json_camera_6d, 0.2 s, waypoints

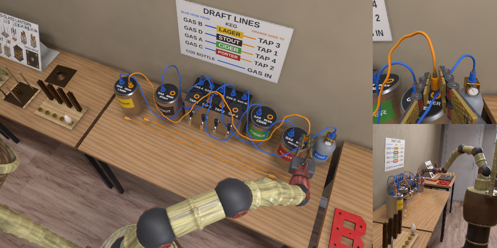R 515 66 1320, 34 -73 59, 94 25 -23, 17. Base. Camera 2242, -6 -53 -85
{"arm": {"position": [0.515, 0.066, 1.320], "rotation": [-0.026, -0.631, -0.775, 0.940, 0.248, -0.233], "gripper": 0.017}, "base": [0.000, 0.000, 0.000]}

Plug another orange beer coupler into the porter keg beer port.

{"arm": {"position": [0.525, 0.051, 1.344], "rotation": [-0.025, -0.634, -0.773, 0.939, 0.250, -0.235], "gripper": 0.000}, "base": [0.000, 0.000, 0.000]}
